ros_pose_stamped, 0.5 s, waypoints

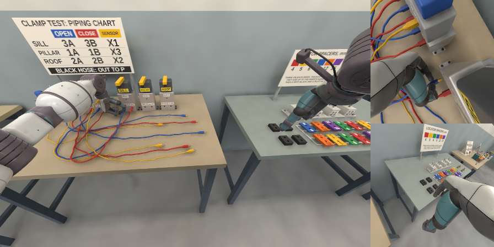R 541 -393 257, 14 17 -98, 50 -86 -7, 60, tips 22 3 153, 21 113 154, 9 54 92. L 972 357 29, 19 -68 -70, -5 -72 69, 2, tips 25 -39 134, 28 -66 136, 9 -55 80. Base. Head -4 40. Camera 228 -6 531, 76 -5 -64, -7 -100 0
right_pose: {position: {x: 0.5409, y: -0.3925, z: 0.2573}, orientation: {x: -0.961, y: -0.252, z: -0.091, w: 0.062}}
right_gripper: {position: 0.0604}
right_thumb: {thumb_x: 0.0216, thumb_y: 0.0025, thumb_z: 0.1528}
right_index: {index_x: 0.0214, index_y: 0.1129, index_z: 0.1545}
right_middle: {middle_x: 0.0090, middle_y: 0.0538, middle_z: 0.0923}
left_pose: {position: {x: 0.9720, y: 0.3571, z: 0.0294}, orientation: {x: 0.923, y: 0.012, z: 0.099, w: 0.371}}
left_gripper: {position: 0.0019}
left_thumb: {thumb_x: 0.0248, thumb_y: -0.0385, thumb_z: 0.1335}
left_index: {index_x: 0.0278, index_y: -0.0663, index_z: 0.1359}
left_middle: {middle_x: 0.0090, middle_y: -0.0553, middle_z: 0.0803}
base: {forward: 0.0000, left: 0.0000, turn_left: 0.000}
head: {pan: -0.070, tilt: 0.699}

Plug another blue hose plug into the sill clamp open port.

right_pose: {position: {x: 0.5402, y: -0.3923, z: 0.2574}, orientation: {x: -0.963, y: -0.246, z: -0.092, w: 0.064}}
right_gripper: {position: 0.0607}
right_thumb: {thumb_x: 0.0215, thumb_y: 0.0026, thumb_z: 0.1528}
right_index: {index_x: 0.0214, index_y: 0.1131, index_z: 0.1545}
right_middle: {middle_x: 0.0090, middle_y: 0.0542, middle_z: 0.0919}
left_pose: {position: {x: 0.9856, y: 0.3582, z: 0.0294}, orientation: {x: 0.924, y: 0.014, z: 0.102, w: 0.368}}
left_gripper: {position: 0.0000}
left_thumb: {thumb_x: 0.0250, thumb_y: -0.0426, thumb_z: 0.1325}
left_index: {index_x: 0.0285, index_y: -0.0622, index_z: 0.1338}
left_middle: {middle_x: 0.0089, middle_y: -0.0553, middle_z: 0.0804}
base: {forward: -0.0001, left: 0.0007, turn_left: 0.000}
